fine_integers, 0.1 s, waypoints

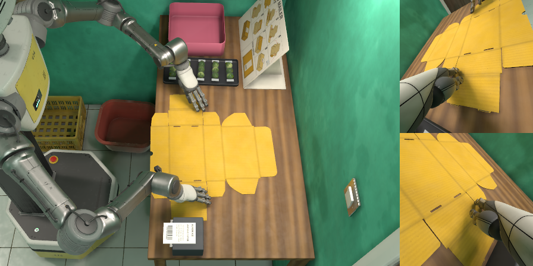R 622 -241 820, -25 -10 -96, 90 35 -26, 40, tips 30 104 101, 29 155 104, 4 165 110, -19 157 105. L 610 273 810, -12 13 -98, -68 72 18, 39, tips 30 -104 101, 29 -154 106, 4 -166 111, -19 -156 105. Base. Camera 668 -899 2418, 1 52 -85, 100 4 4
62233,-24144,82043,-16817,-24525,3290,3952,3045,10447,10067,2866,15492,10409,353,16546,11047,-1889,15664,10545,60966,27306,81014,11336,-28529,-2571,3919,3036,-10437,10144,2873,-15390,10630,412,-16561,11056,-1885,-15644,10547,0,0,0

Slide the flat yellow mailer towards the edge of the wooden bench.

59225,-22695,82094,-16708,-24505,3441,3904,3054,10440,10074,2861,15577,10373,479,16501,11110,-1916,15628,10567,55905,28592,81057,11444,-28417,-2679,3833,3059,-10460,10157,2873,-15592,10429,439,-16486,11099,-1880,-15643,10549,-29,35,-1
